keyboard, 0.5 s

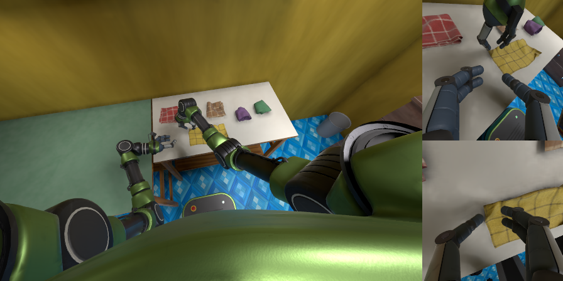R -145 805 509, 21 98 7, 98 -21 1, 30, tips 0 -24 145, 12 23 147, -12 23 147. L -239 746 382, 52 56 64, 84 -23 -49, 32, tips 0 25 146, 12 -24 146, -12 -24 147. Base. Head -11 63. Camera 853, 0 89 45, 100 0 0

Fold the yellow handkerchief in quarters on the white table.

R> d1 f10 w3 e18 j6
